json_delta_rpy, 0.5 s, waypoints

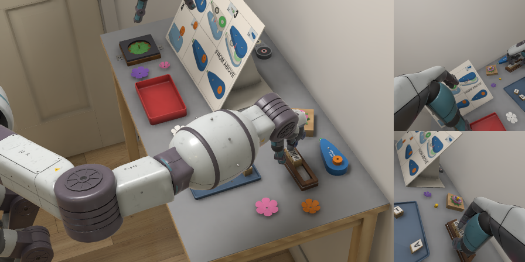R 821 -463 920, 1 0 -100, 81 58 0, 15, tips 21 33 153, 23 83 155, 9 55 93. L 655 -93 1175, 0 0 -100, -100 0 0, 119, tips 21 14 152, 30 -130 154, 6 -130 154. Camera 249 -1469 2117, 23 68 -70, 92 -38 -6

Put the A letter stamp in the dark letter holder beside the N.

{"right": {"position": {"x": -28.1, "y": 9.5, "z": 0.1}, "rotation": {"roll": 0.4, "pitch": 0.0, "yaw": 45.1}, "thumb": {"thumb_x": -0.4, "thumb_y": 0.0, "thumb_z": 0.0}, "index": {"index_x": -0.1, "index_y": -0.2, "index_z": 0.0}, "middle": {"middle_x": 0.0, "middle_y": 0.1, "middle_z": 0.2}}, "left": {"position": {"x": -0.1, "y": 0.6, "z": 0.1}}}
